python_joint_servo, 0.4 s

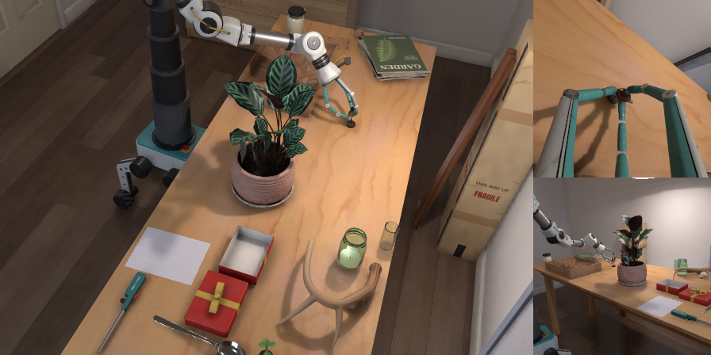R joints 33 -14 -30 42 -30 -48 134, 771 11 54, 67 -10 -73, 2 -99 15, 22, tips 0 -17 199, 15 8 199, -15 8 199. Torso joints 501. Base. Camera 1065 -1511 1270, -26 65 -72, 91 41 4
arm.servo_j([0.581, -0.249, -0.524, 0.738, -0.530, -0.845, 2.344])
arm.gripper.move(0.022)
arm.move_thumb(0.000, -0.017, 0.199)
arm.move_index(0.015, 0.008, 0.199)
arm.move_middle(-0.015, 0.008, 0.199)
torso.move(0.501)
base.move(0.000, 0.000, 0.000)

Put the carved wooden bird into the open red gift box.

arm.servo_j([0.567, -0.240, -0.532, 0.865, -0.492, -0.949, 2.275])
arm.gripper.move(0.007)
arm.move_thumb(0.000, -0.013, 0.198)
arm.move_index(0.009, 0.005, 0.197)
arm.move_middle(-0.010, 0.006, 0.197)
